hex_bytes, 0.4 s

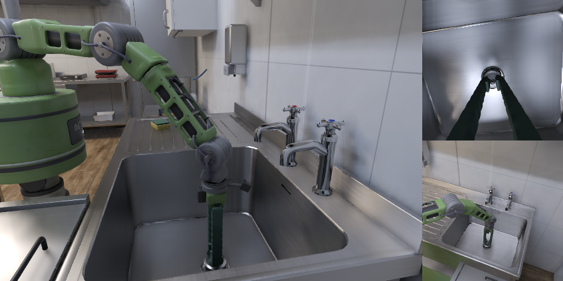R 4 562 633, -1 100 1, 19 1 -98, 18. Camera 1237, 0 31 95, 100 1 0

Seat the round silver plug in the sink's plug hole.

7FB80D92A800800801FF2
